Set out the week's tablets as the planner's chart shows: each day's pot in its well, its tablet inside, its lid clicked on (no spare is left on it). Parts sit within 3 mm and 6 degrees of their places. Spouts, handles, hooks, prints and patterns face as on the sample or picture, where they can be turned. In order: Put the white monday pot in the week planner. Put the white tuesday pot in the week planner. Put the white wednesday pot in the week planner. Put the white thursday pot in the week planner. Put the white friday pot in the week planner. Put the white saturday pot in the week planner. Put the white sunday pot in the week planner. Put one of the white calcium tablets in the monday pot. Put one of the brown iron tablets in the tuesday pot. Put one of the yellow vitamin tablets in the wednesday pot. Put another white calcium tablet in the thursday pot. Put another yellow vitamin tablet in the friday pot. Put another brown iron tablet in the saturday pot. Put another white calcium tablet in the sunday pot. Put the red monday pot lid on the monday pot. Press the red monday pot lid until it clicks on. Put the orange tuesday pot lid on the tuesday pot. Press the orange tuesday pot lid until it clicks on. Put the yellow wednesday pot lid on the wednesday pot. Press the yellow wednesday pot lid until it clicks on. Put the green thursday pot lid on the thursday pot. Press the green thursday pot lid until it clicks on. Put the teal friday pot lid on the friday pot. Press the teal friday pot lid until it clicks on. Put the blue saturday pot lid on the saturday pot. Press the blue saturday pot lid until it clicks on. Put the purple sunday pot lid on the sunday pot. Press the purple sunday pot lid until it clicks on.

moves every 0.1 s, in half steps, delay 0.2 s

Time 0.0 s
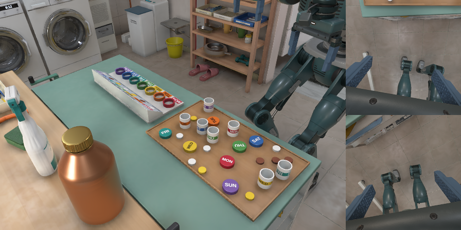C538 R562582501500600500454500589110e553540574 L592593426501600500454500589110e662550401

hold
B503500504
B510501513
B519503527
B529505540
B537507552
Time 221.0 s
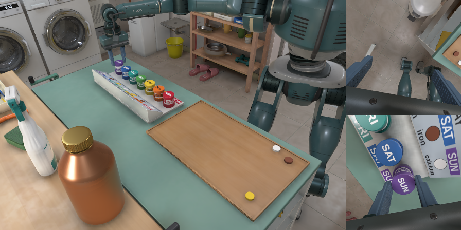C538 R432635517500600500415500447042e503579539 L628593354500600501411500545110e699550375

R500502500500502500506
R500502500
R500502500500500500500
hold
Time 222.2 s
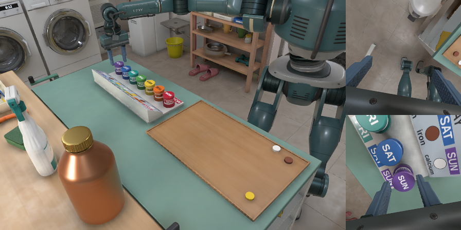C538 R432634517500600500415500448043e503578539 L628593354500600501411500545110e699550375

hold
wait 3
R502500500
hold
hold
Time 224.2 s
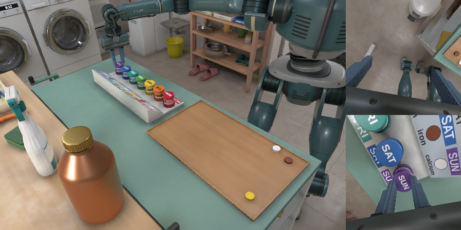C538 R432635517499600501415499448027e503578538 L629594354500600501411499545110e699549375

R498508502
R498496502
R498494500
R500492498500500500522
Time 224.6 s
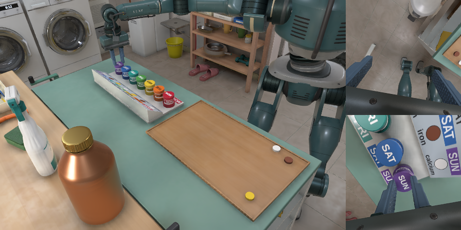C538 R432635517500600500415500448027e503579538 L628593354500600501411500545110e699550375

hold
R500498500
hold
hold
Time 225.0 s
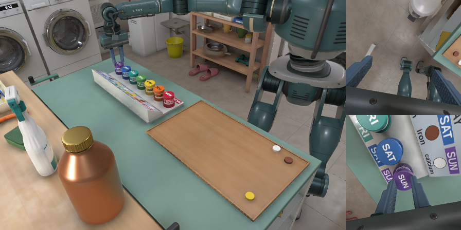C538 R432634517500600500415500448027e503578538 L628593354500600501411500545110e699549375

hold
hold
hold
R500502500
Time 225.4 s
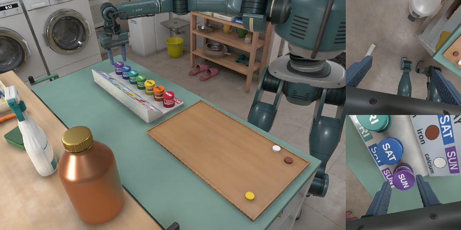C538 R432634517500600500415500448049e503578539 L628593354500600501411500545110e699549375

R500512500
R500522500
R500518500
R500510500
hold
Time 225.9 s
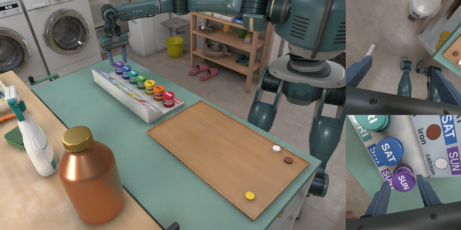C538 R432636517500600500415500448049e503578539 L628593354500600501411500545110e699549375

hold
hold
R500500500500500500491
hold
hold
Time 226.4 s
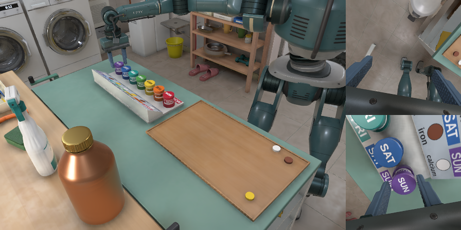C538 R432637517500600500415500448049e503578539 L628593354500600501411500545110e699549375

hold
R500498500
R500492500
R500490500
R500490500
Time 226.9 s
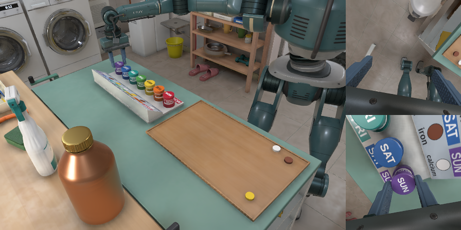C538 R432637517500600500415500448042e503578539 L628593354500600501411500545110e699549375

R500492500
hold
hold
hold
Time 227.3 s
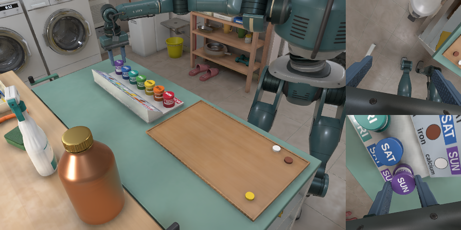C538 R432635517500600500415500448042e503578539 L628593354500600501411500545110e699549375

R500506500
R500512500
R500514500
R500510500500500500506
hold
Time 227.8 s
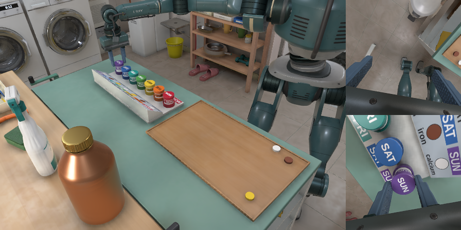C538 R432636517500600500415500448042e503578539 L628593354500600501411500545110e699549375

hold
hold
R500498500
R500488500
R500476500
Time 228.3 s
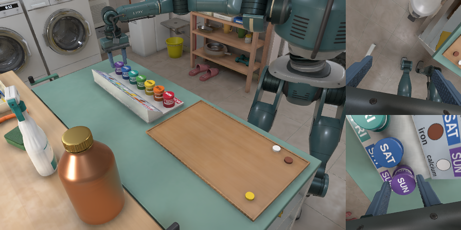C538 R432637517500600500415500448048e503578539 L628593354500600501411500545110e699549375

R500458500
R500440500500500500540e500502498
R500424498500500500540
R500412498500500500540
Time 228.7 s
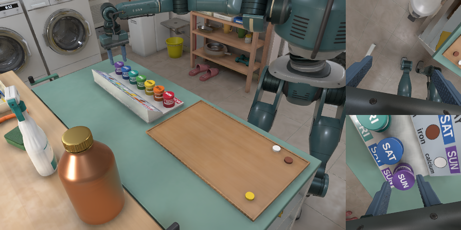C538 R432632517500600500415500448048e503578539 L628593354500600501411500545110e699549375

R502412500500500500500
R502420500
R500438500
R500458500
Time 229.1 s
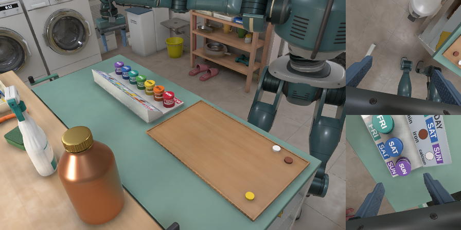C538 R432615517500600500415500448077e502576537 L628593354500600501411500545110e699550375

R500480500
hold
hold
hold
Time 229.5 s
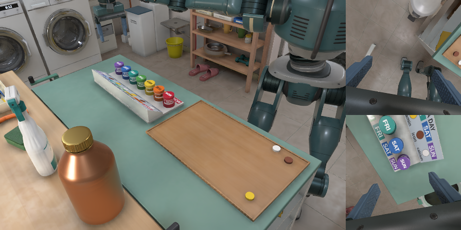C538 R432605517500600500415500448090e500574535 L628593354500600501411500545110e699550375

hold
hold
hold
hold
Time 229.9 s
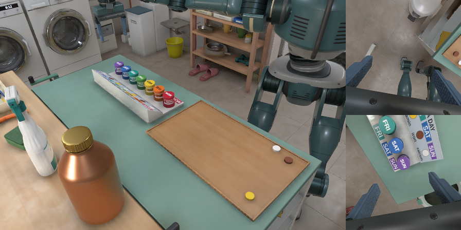C538 R432605517500600500415500448090e500574535 L628593354500600501411500545110e699550375

hold
hold
hold
hold
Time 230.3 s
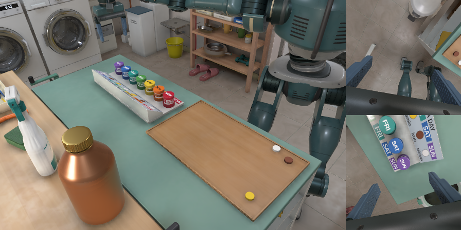C538 R432605517500600500415500448090e500574535 L628593354500600501411500545110e699550375

done
